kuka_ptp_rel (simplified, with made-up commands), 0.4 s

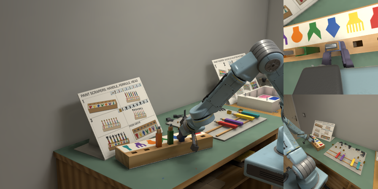R joints -91 43 -42 118 -55 25 114, 417 348 931, 68 -19 -70, -27 -96 0, 21. Torso joints 519. Base. Camera -519 1579 1526, 66 -70 -26, -73 -69 0

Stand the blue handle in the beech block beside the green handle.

PTP_REL {A1 -0.20, A2 -0.08, A3 -0.15, A4 0.08, A5 -0.09, A6 0.12, A7 0.02}
GRIP(30.8)
